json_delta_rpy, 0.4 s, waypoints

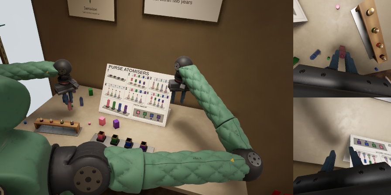R 529 -664 1033, 0 0 -100, 0 100 0, 40. L 670 -78 960, 0 0 -100, -56 83 0, 18. Base. Camera -342 -317 1638, 82 -17 -54, -16 -99 6

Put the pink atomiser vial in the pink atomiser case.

{"right": {"position": {"x": 0.4, "y": -0.7, "z": -0.1}, "rotation": {"roll": 0.0, "pitch": 0.4, "yaw": -0.3}}, "left": {"position": {"x": -56.4, "y": -46.7, "z": 26.4}, "rotation": {"roll": 0.1, "pitch": 0.0, "yaw": -14.9}, "grip": 0.07}, "base": {"forward": 0.0, "left": -0.5, "turn_left": 0.0}}
